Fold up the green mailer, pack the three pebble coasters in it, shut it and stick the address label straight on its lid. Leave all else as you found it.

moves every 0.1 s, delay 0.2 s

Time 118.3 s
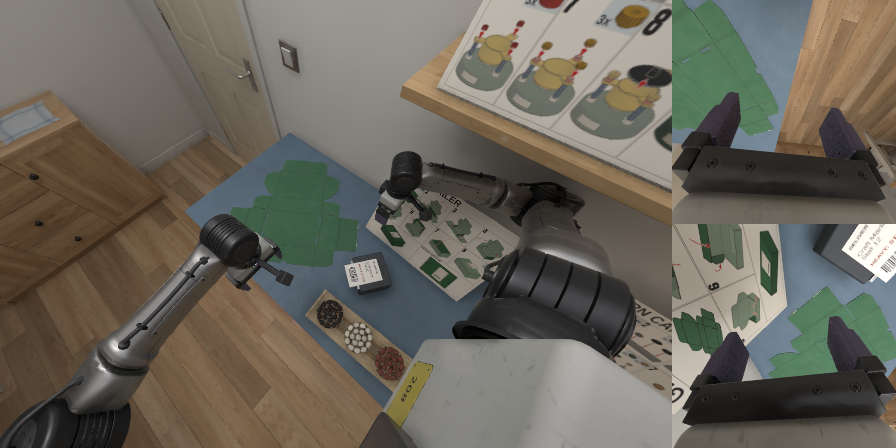C563 R542655341500600500435500424094e620613316 L452640291500600500435500424094e410600221 E450563

hold
R500497500 L500497500
R500490500e500491500 L500491500e500491500
R500484500e500483500 L500484500e500483500
R500482500e500480499 L500481500e500480500
R500487500e500485499 L500486500e500485500
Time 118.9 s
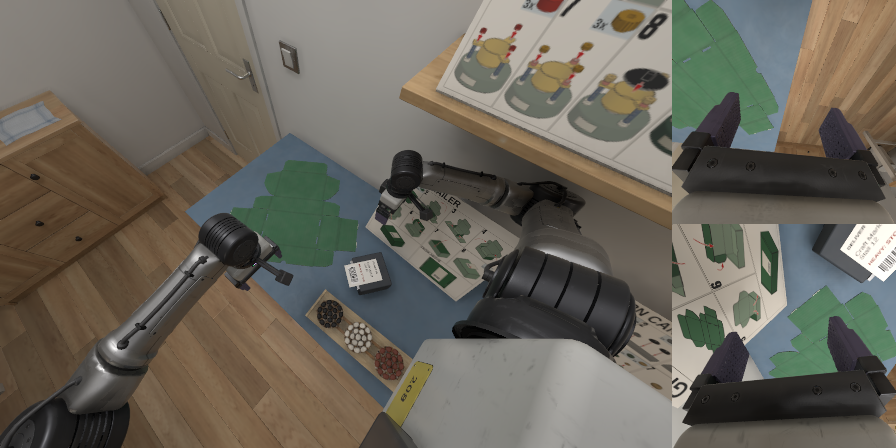C563 R542652341500600500435500424094e620611317 L452637291500600500435500424094e410597221 E450563

R500493500
hold
hold
hold
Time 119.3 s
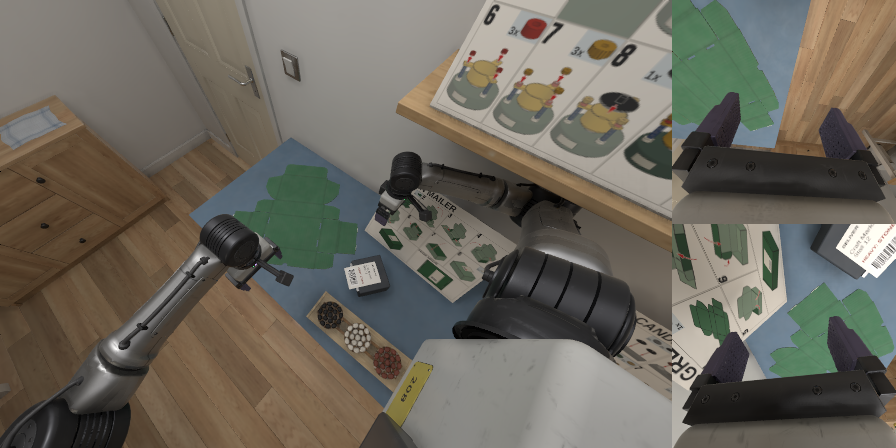C563 R539653338500600500436500423094e617612315 L449639286500600500436500423094e408598216 E450563

R500500500
R499500499500499500494 L500500498500501500490
R497502494500497500500 L501504492500506500500
R494503489500494500489 L501509483500513500482
R490505483500490500500 L502515472500520500500
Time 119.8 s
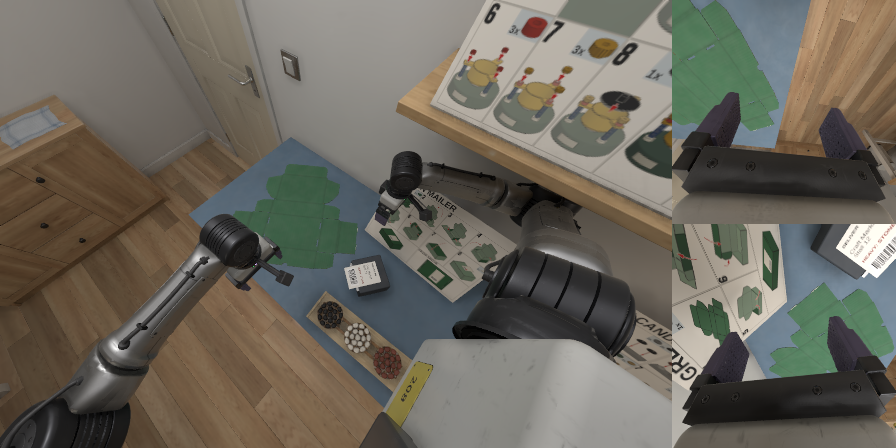C563 R538653337500600500437500423094e617611315 L449638285500600500435500424094e407598215 E450563

R487506479500486500494 L502518466500524500500
R484507474500483500500 L502518466500524500500
R482508471500481500494 L502516471500521500494
R480509468500480500500 L502512478499516500500
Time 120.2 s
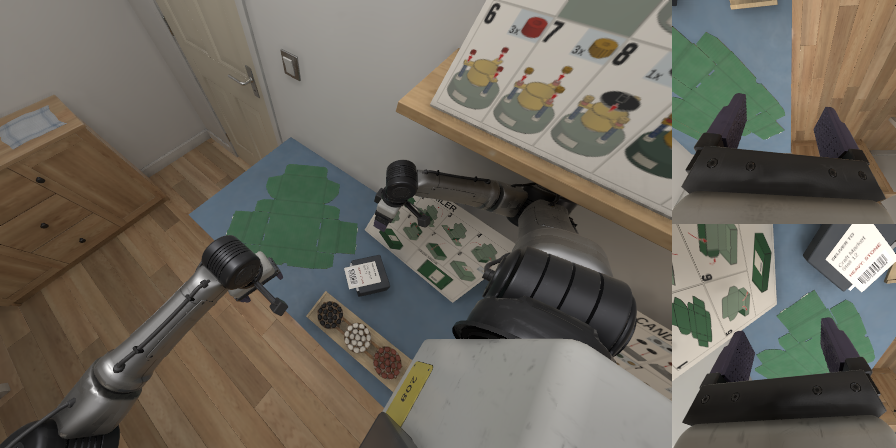C563 R534655330500600500450500413079e614613316 L450645274500600500415500447076e403601205 E450563

R480509467500480500495 L502510481499514500497
R480509467500479500500 L502511478500517500500
R480510468499479500494 L502514473500519500496
R479511468499479500500 L502514474500518500500
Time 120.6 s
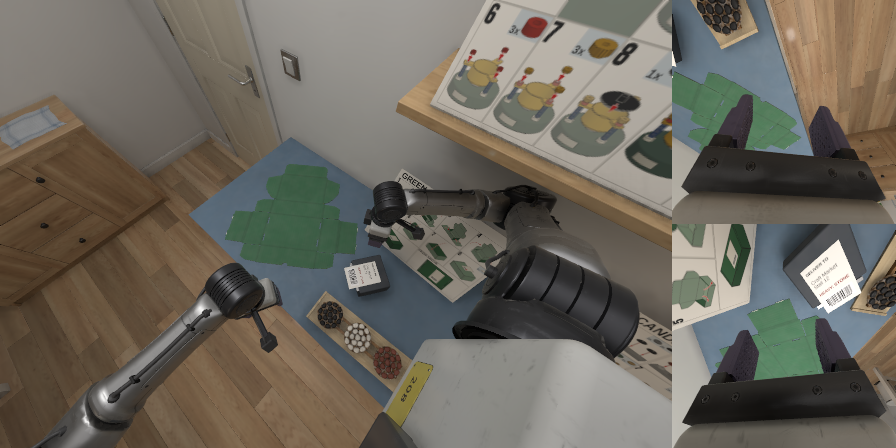C563 R526659316500600501477501403068e606620317 L451650264500600500405500469067e401602198 E450563

R479510468500480500495 L502512478500516500492
R479510468500480500500 L501511480500515500500
R479510468500479500494 L501511479499515500500
R480509468500479500500 L502513476499518500500e495498485
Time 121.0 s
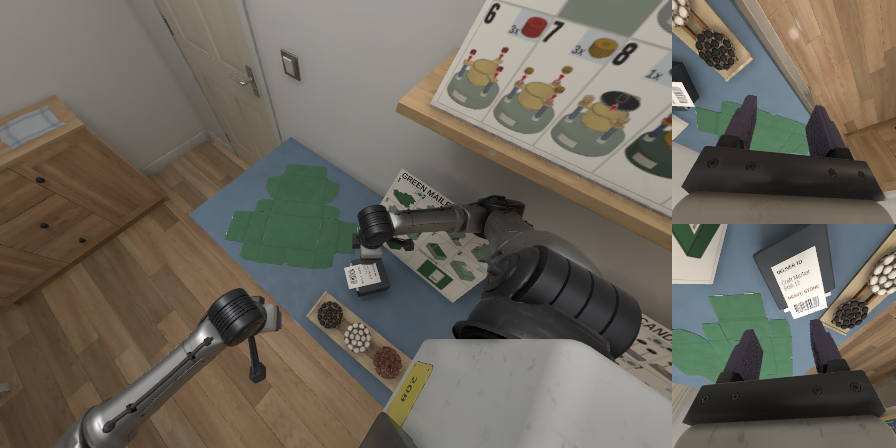C563 R517663303500600500508500400057e595630315 L452655254500600500400500495055e399604191 E450563

R481508467500480500495 L502514473500520500495e495498482
R481508467499480500500e471513498 L502512476500517500500e496499483
R481509466499479500495e470511501 L502511480500514500493e497500486
R481508469500480501500 L502512480500515499500
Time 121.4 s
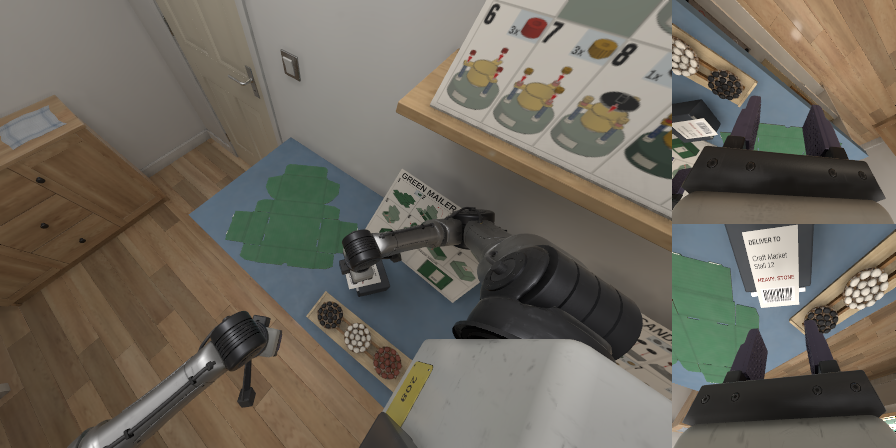C563 R509667289500600500537500407046e583638313 L453661243500600500402500521050e397603184 E450563

R482508469500481501500 L502514473500519500497
R484507471500483500500 L502517467500523500500
R487506477500485499500 L503518466500525500500
R489505483500489500500 L503515471499521500500
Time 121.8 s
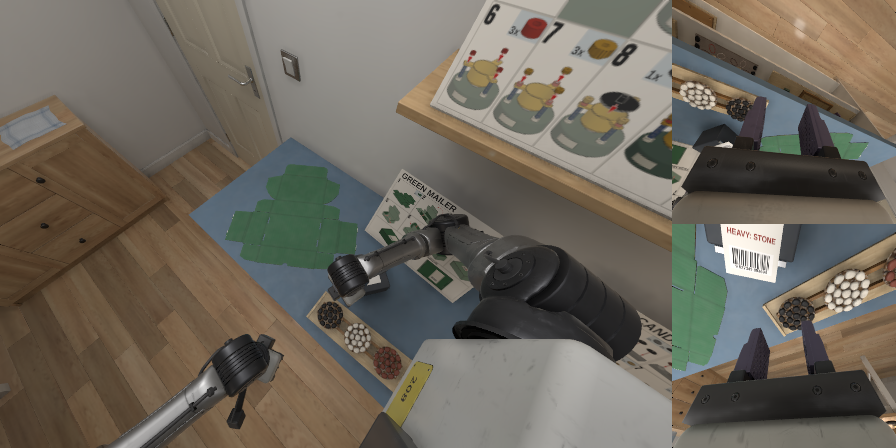C563 R501671275500600500562500422041e571643311 L454667233500600500411500545040e396604177 E450563

R492504488499492500500 L502511480499515500500
L501505490500508500500
R499500498500499500500
L500500500
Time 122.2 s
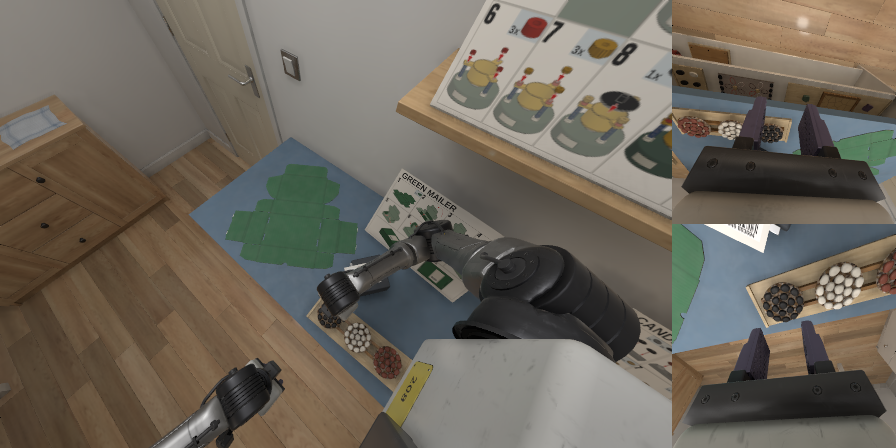C563 R497673268500600500573500432041e565645309 L455672223500600500426500567040e396604171 E450563

hold
B501500499
B504500494
R500500501 B511500485
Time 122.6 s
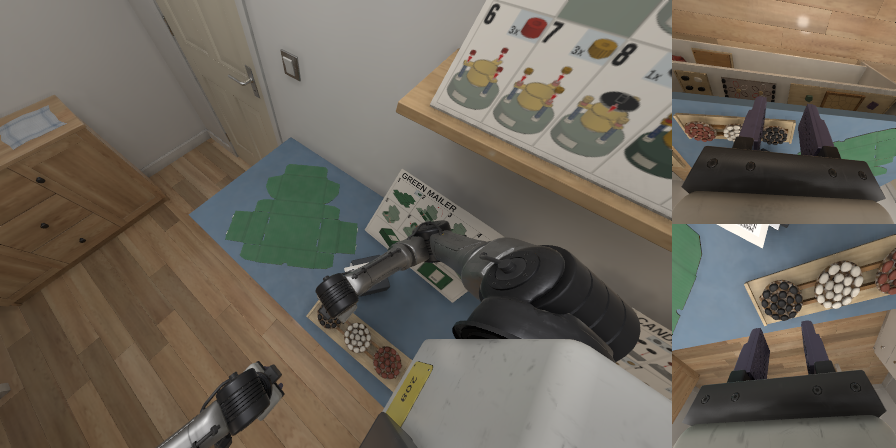C563 R497673268500600500574500432041e565645309 L455672222500600500427500568040e395604171 E450563

B519500474
B527501464
B534501454
B540502446
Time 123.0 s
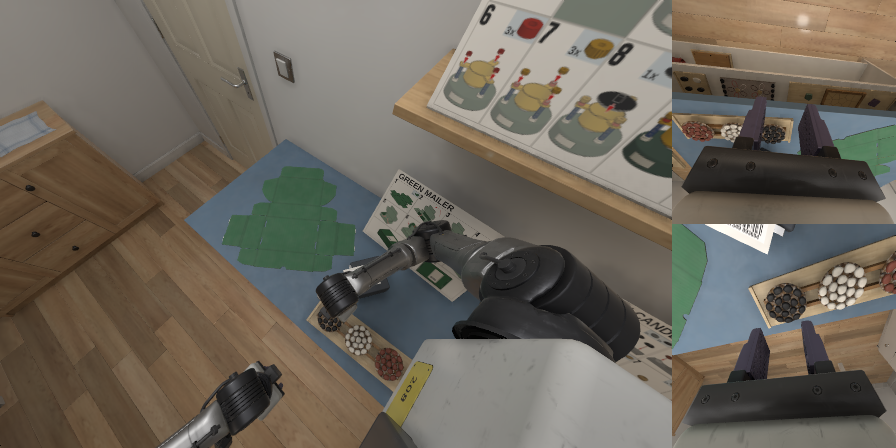C563 R500674274500600500571500430041e570646312 L456673230500600500429500570040e393605183 E450563

B546505438
B552508432
B557511426
B560515422
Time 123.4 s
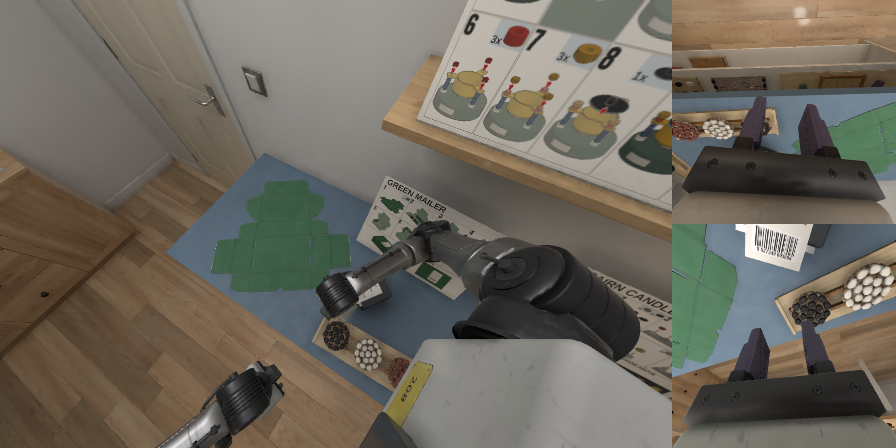C564 R499674274500600500570500428041e570647311 L455674230500600500430500571040e389605187 E450563

B562519418
B562523417
B560527417
B557530419
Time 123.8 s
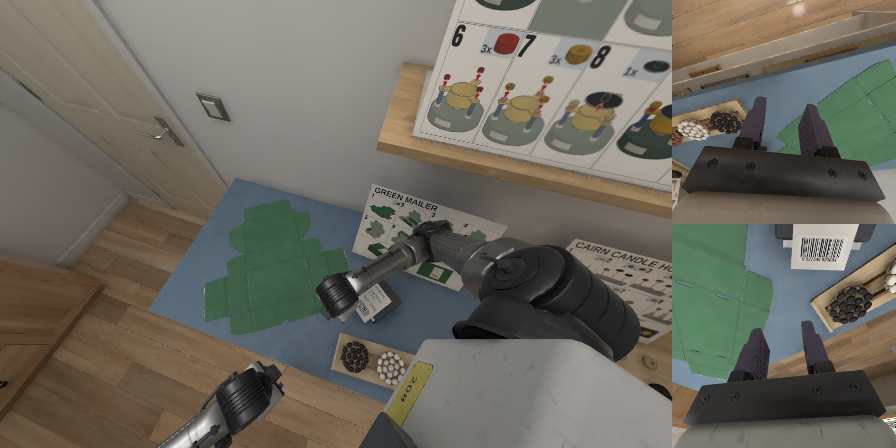C563 R494675277500600500569500428041e564648313 L449675234500600500431500572040e382606192 E450563

B553532421
B548534425
B543533430
B537531437
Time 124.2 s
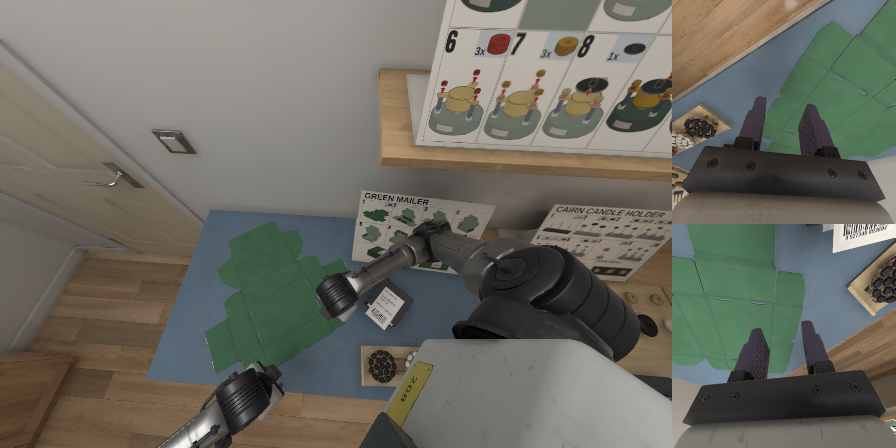C563 R502671273500600500570500428041e572643308 L457670230500600500430500572040e391602185 E450563

B530529445
B524526453
B518521462
B513515472
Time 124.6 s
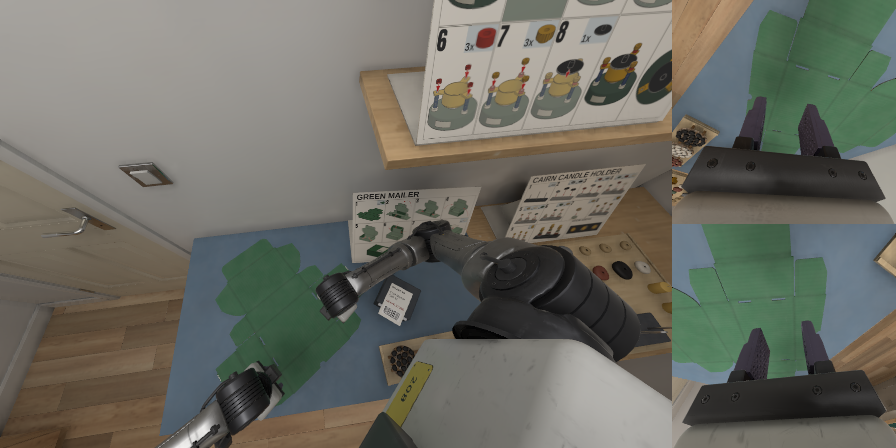C563 R499674269500600500571500429041e569647306 L455674225500600500429500571040e392605178 E450563

B508509482
hold
hold
hold
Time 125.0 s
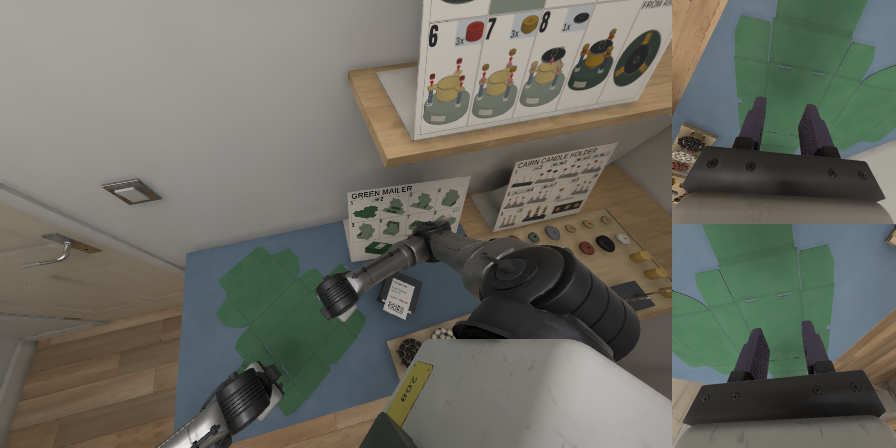C563 R498673272500600500573500431041e567646312 L455673227500600500427500569040e396605176 E450563

hold
hold
hold
hold
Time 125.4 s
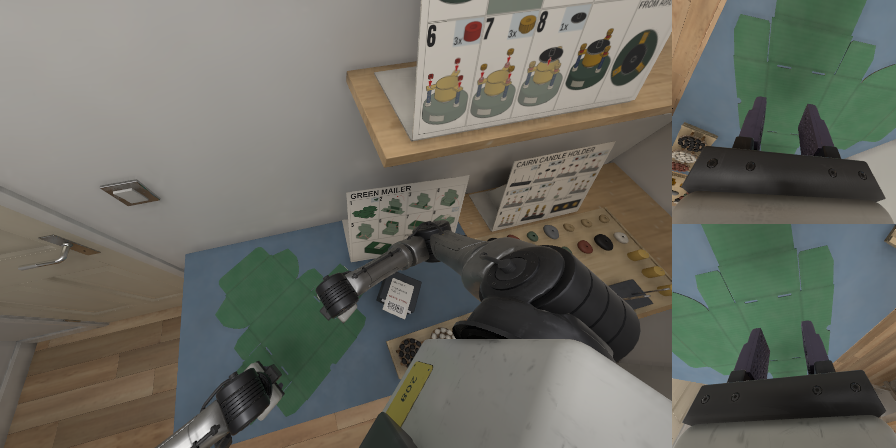C563 R498674272500600500573500432041e567646312 L456673226500600500427500568040e396605175 E450563

E508501
E532505
E565510
E596515
E614518
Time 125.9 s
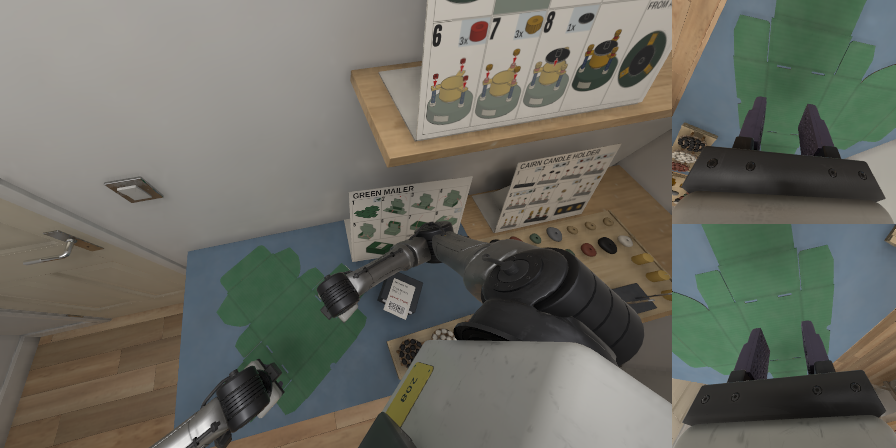C563 R499673272500600500572500431041e568646311 L456673227500600500428500569040e396605176 E454563

E613518
E593514
E559509
hold
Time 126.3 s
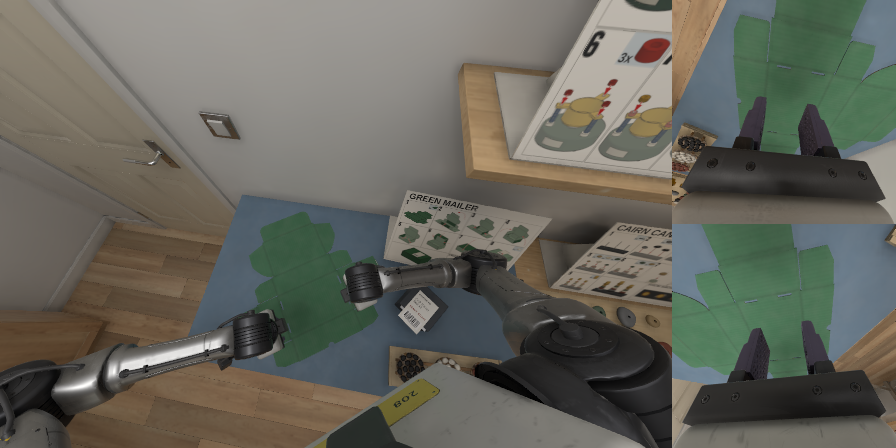C567 R516673270500600500540500408041e594645280 L458672245500600500460500592040e383604222 E480567

hold
hold
hold
hold
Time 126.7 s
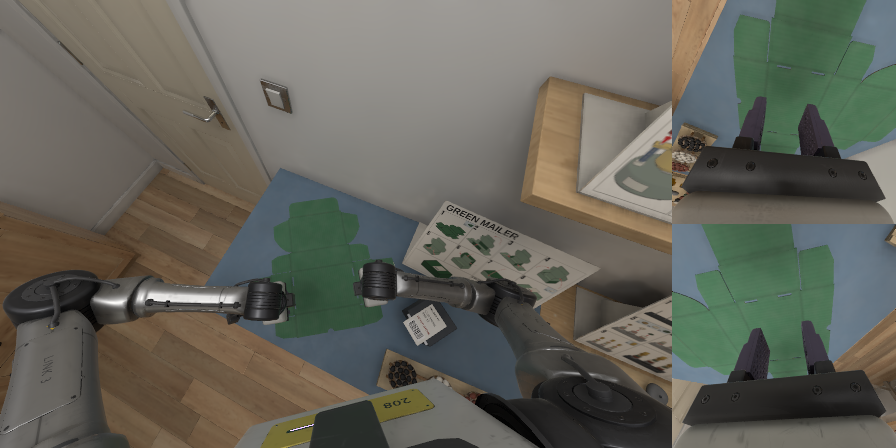C569 R523673265500600500516500401041e602646255 L461673255500600500483500599040e383604250 E488569

hold
R492504505500500500510 L503502496500500500492
R483508511500500500519 L507505492500500500485
R473512518 L511508488
R466515523500500500526 L514509485500500500477
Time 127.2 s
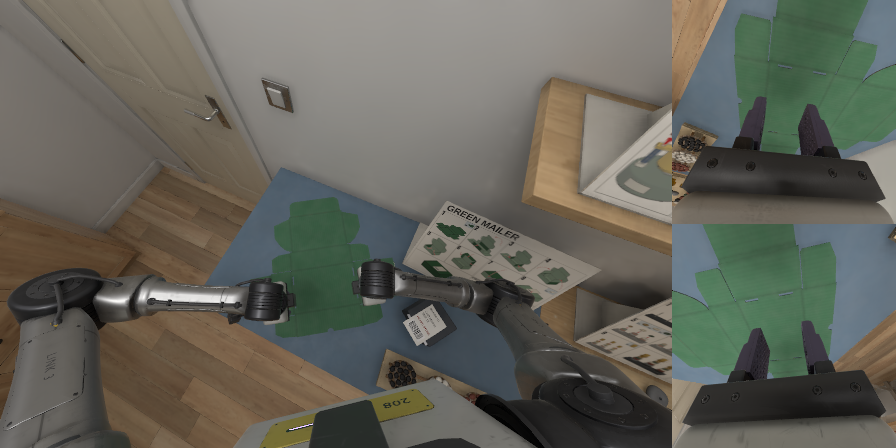C569 R520675267500600500516500401041e599647256 L463674254500600500484500599040e384606251 E488569

R460518526 L517512481
R457520528500500501523 L520514478500500500477
R458523528 L522515477
R460526527 L523515476
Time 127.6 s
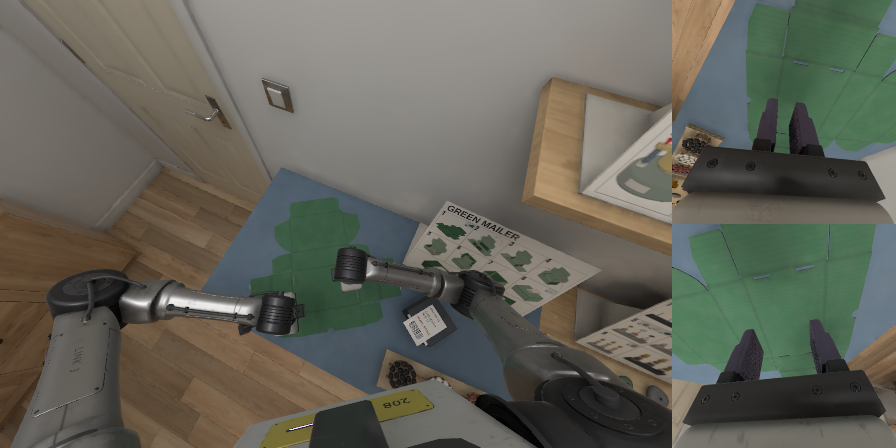C569 R504682277500600499516499401066e583649261 L470679246500600500484500599009e391614252 E488569

R467535521 L523516475
R476544514 L523517475
R488548507501500500500 L522520477e523523496
R496545502 L519523480e521521495
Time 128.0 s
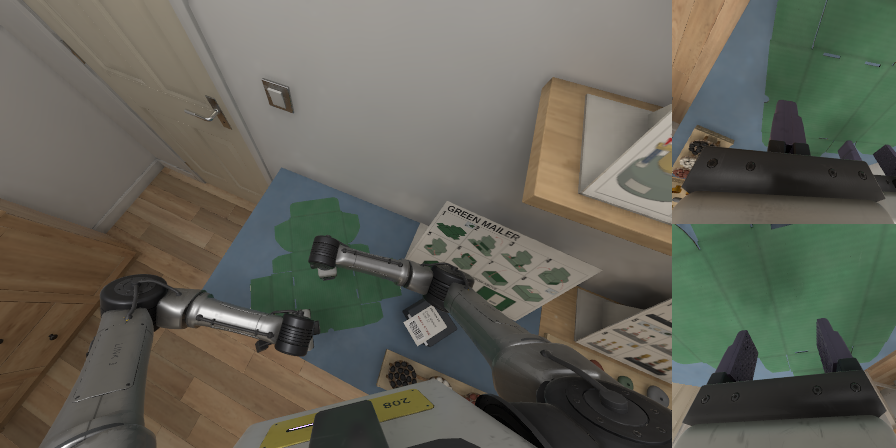C569 R490697287500600499516499401071e568650264 L480685236500600500484500599000e401626251 E488569

R499535499 L514527485e517519493
R501524498 L511529488
R501515498 L506527493
R502511498 L503524497
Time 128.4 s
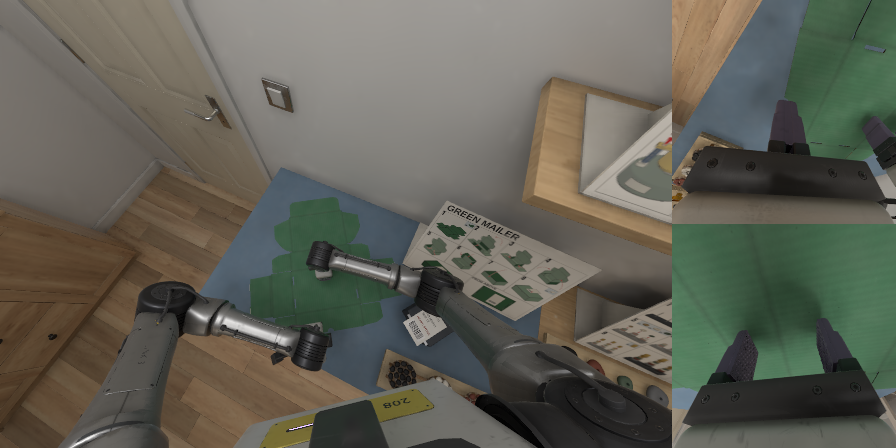C569 R489712287500600500516500401071e565652261 L486696229499600500484500599000e409634248 E488569

R503509498 L500519499
R503510497 L500514499
L500507499
hold
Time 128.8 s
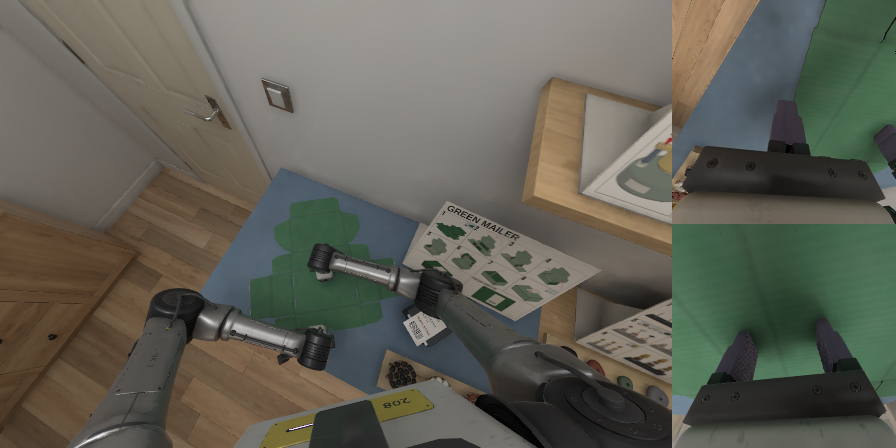C569 R489714287500600500516500401071e565652260 L487705228500600500484500599000e410637246 E488569

L500500499
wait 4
L500499498
hold
hold
hold
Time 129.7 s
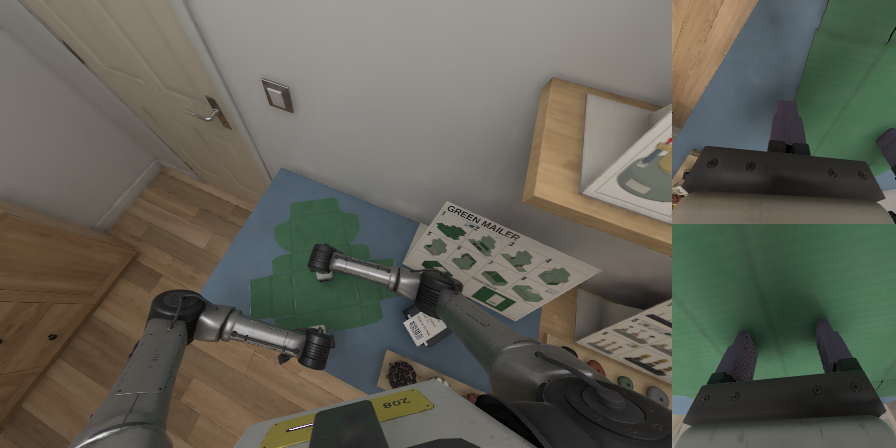C569 R489714286500600500516500401071e565652260 L487705228500600500484500599000e410637245 E488569

L501509499
L501517499
L501518498
L500515498
L500511499
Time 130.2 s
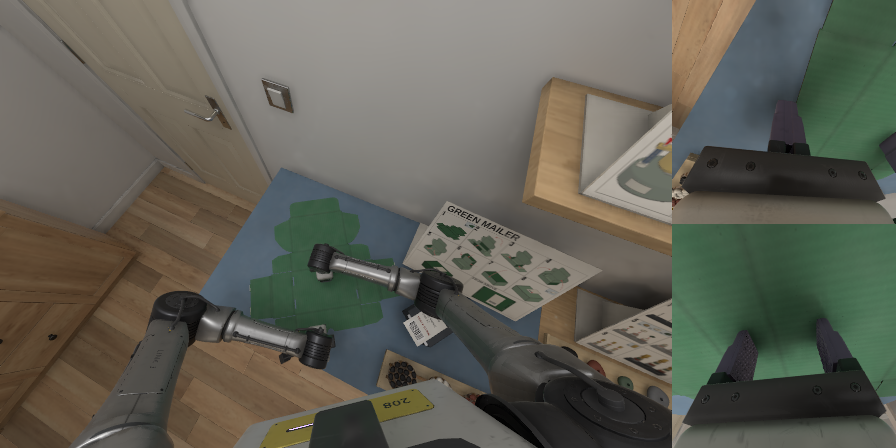C569 R489714286500600500516500401071e565652260 L487710228500600500484500599000e412639244 E488569

L500508500
L501503501
R503510496 L500501504e501496505
L499500505
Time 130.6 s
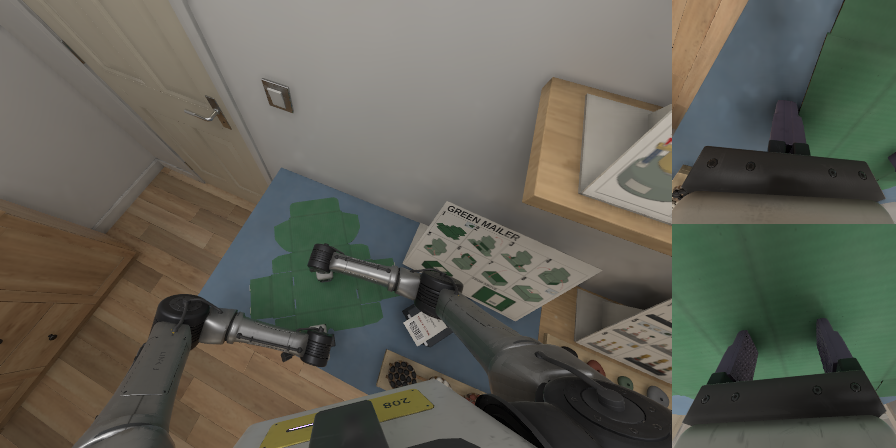C569 R489714286500600500516500401071e565652260 L487714228500600500484500599000e412640243 E488569

L499500506
R503510495 L499500505
L499500507
L498497507502500500500
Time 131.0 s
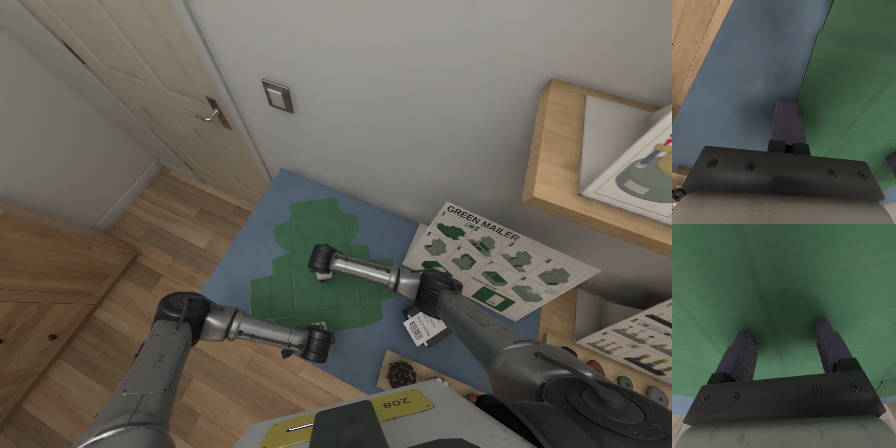C569 R489714286500600500516500401071e565652260 L487715230500600500484500599000e412639245 E488569

L498494508503500500500
L498490509505500501500
R504510494 L498488510507499501500
R500500501 L501503498499500499500
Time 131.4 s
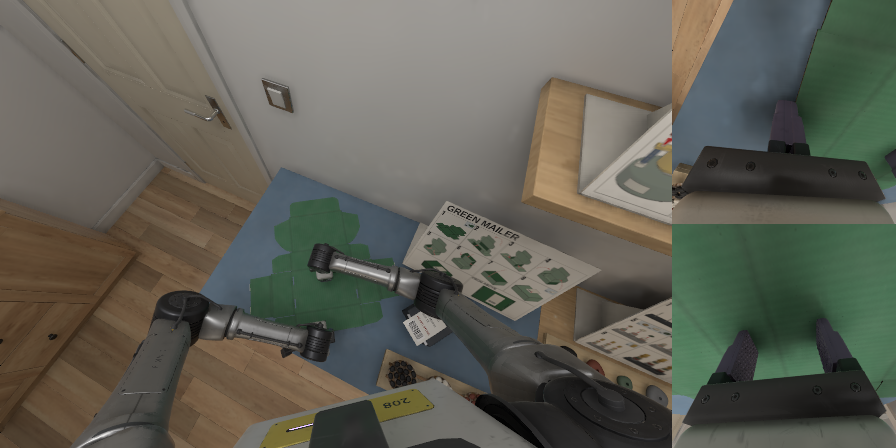C569 R489714286500600500516500401070e565652261 L487713230500600500485500599000e412638245 E488569

hold
hold
L500499500500500500500
hold
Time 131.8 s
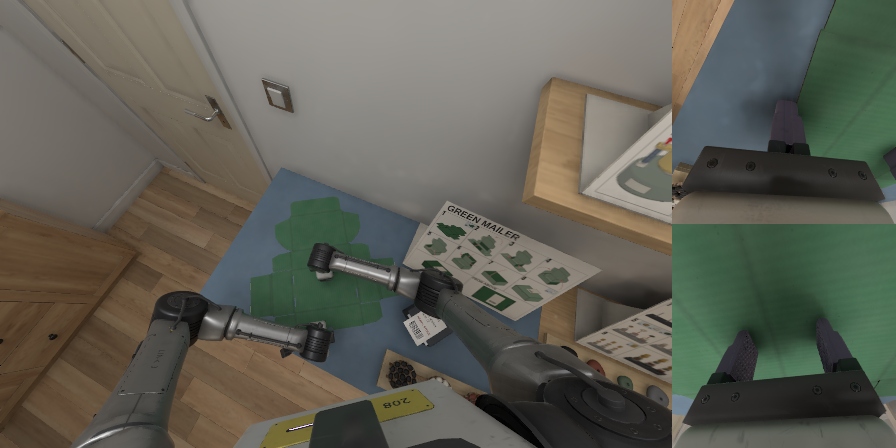C569 R489714287500600500516500401071e565652261 L487713230500600500484500599000e412638245 E488569

R500501500
R501503499 L500501498
R502506498 L499502496
R502508497500501500500 L499503496
R503511497 L500503497
